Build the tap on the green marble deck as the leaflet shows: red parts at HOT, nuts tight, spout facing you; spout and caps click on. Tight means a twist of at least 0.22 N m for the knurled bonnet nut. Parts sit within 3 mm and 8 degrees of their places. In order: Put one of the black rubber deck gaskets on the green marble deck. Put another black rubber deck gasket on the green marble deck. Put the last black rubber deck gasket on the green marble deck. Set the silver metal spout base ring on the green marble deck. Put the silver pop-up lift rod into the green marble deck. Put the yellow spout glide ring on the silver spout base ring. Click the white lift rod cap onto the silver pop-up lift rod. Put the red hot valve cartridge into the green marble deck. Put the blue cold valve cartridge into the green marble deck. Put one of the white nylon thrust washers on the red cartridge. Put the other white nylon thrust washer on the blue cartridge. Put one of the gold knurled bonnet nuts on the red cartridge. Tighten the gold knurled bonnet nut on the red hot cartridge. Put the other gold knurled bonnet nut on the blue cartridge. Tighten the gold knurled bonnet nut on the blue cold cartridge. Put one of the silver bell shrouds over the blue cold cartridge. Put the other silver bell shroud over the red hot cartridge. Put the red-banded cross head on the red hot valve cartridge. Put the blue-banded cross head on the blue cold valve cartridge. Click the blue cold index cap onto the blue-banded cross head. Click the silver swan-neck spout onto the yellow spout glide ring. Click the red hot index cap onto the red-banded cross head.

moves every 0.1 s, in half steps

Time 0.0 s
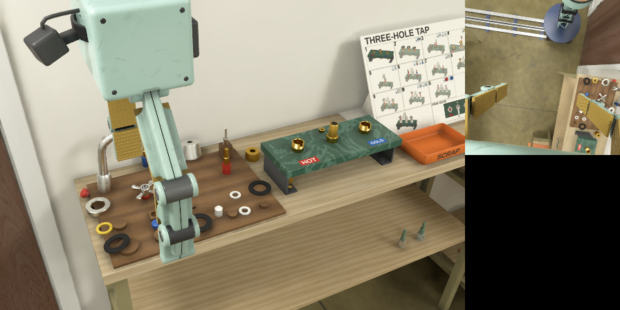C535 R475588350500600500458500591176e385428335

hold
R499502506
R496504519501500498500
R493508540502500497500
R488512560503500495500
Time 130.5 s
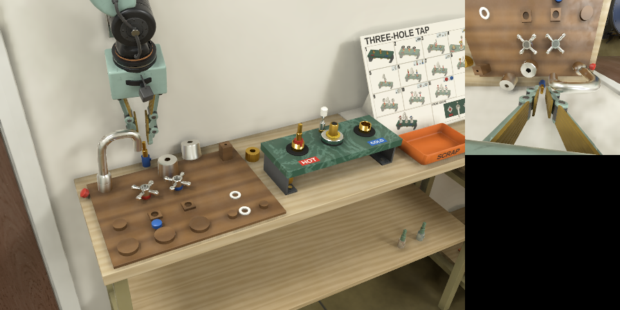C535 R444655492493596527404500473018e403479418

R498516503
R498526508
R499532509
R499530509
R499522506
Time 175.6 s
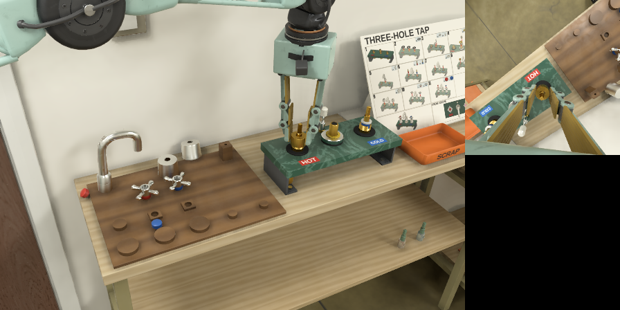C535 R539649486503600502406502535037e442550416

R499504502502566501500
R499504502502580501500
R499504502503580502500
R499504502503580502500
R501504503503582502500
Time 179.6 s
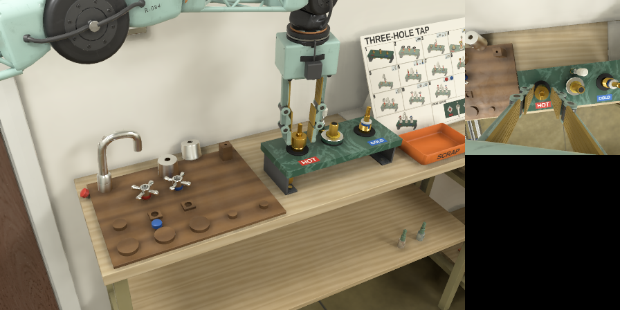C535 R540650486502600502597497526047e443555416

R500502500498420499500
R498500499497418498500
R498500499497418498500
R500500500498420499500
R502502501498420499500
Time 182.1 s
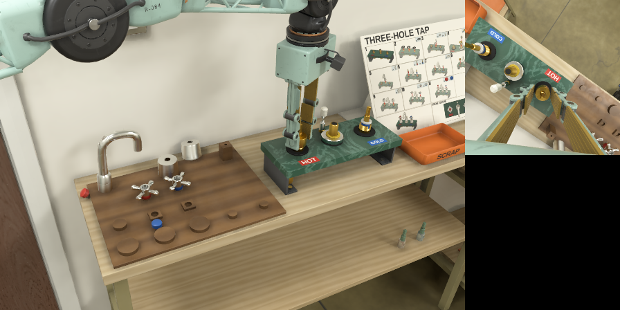C535 R540651486502600502444503417047e443555416

R500500500499420497500
R500502500498420499500
R498498499498420499500
R502502501497418498500
R498500499498426499500
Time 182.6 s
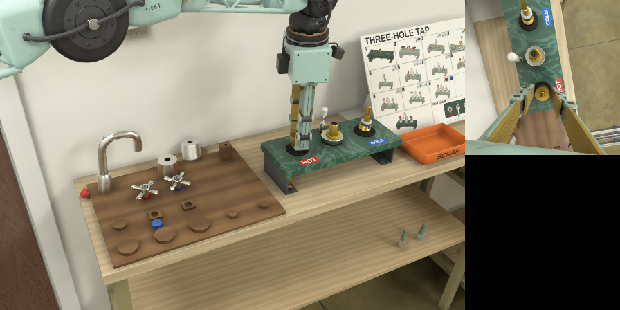C535 R540651486502600501510501400047e443555416

R499500502498456499500
hold
hold
R501500498500502500479
hold
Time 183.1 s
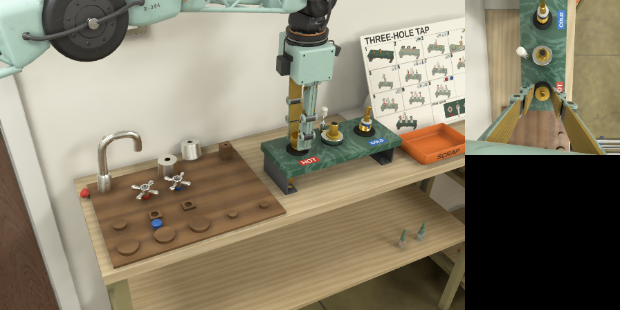C535 R540651486502600501529500404047e442554416

R500500500
hold
hold
hold
R500500500500508500500
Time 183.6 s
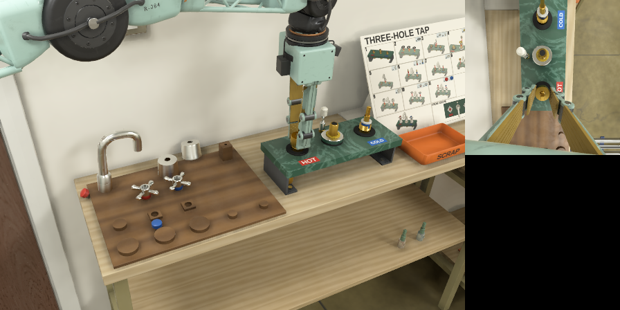C535 R540651486502600501528501404038e442554416

R500500500502536501500
R500500500502566501500
R500502500503580502500
R500502500504582500500
R500500500504582500500
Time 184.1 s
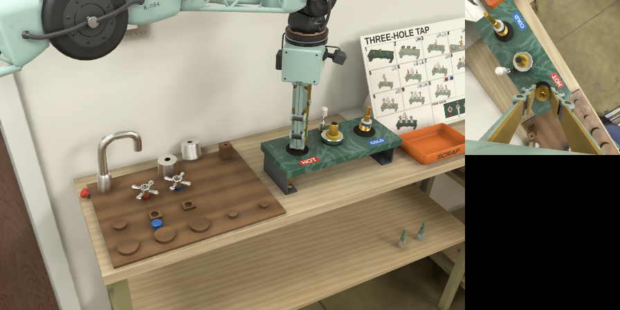C535 R540651486503600501465502406038e442554416

R500500500503582502500
R502500501503580502500
R502500501504580500500
R501500503504582500500
R501500503504582500500
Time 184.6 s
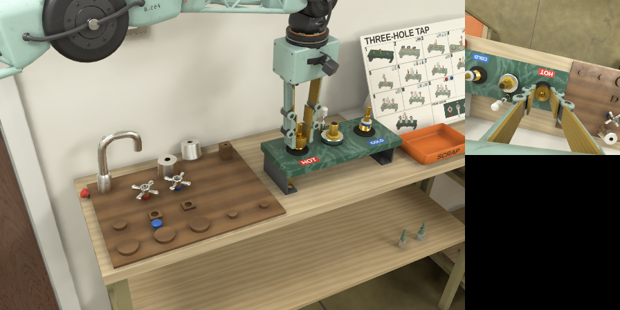C535 R540651486502600501413503451038e442555416

R501500503503582499500
R502500501502582501500
R502500501503580502500
R502500501504580500500
R501500503503582499500
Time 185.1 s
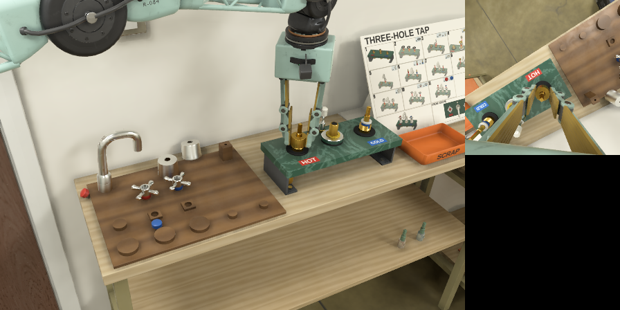C535 R540651486503600502406502533038e442552416

R502500504502582501500
R503500502503580502500
R503500502503580502500
R503500502504582500500
R503500502503582502500
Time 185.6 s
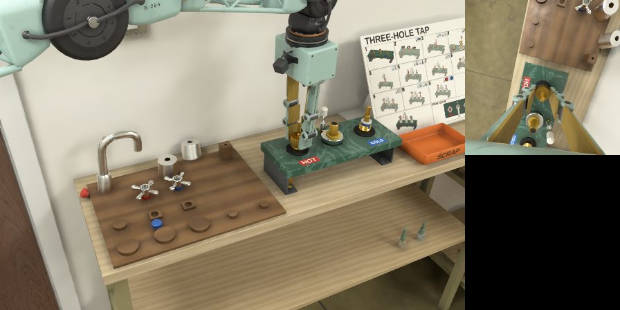C535 R540651486502600501455500589038e442554416

R502500501503582499500
R502500501502582501500
R500500500503580502500
R502500501503580502500
R502500501504582500500
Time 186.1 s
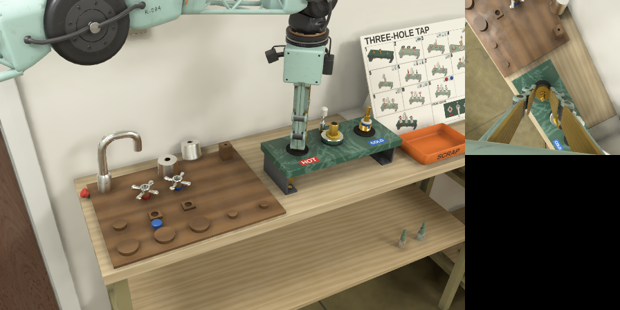C535 R540651486502600501530499595037e443556416

R502500501504582500500
R502500501504582500500
R502500501504580500500
R502500501504580500500
R502500501504582500500
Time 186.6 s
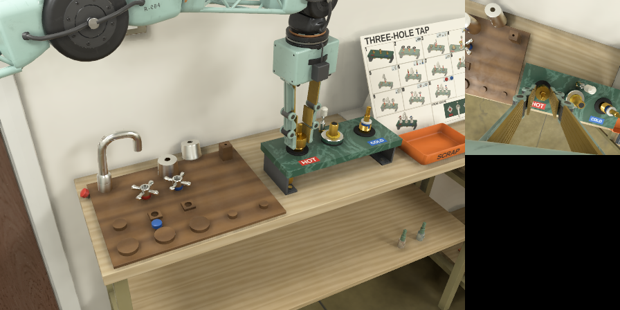C535 R540652486502600502588497547037e442554416

R502500501502582501500
R502500501502582501500
R502500501502580501500
R502500501504580500500
R502500501504582500500
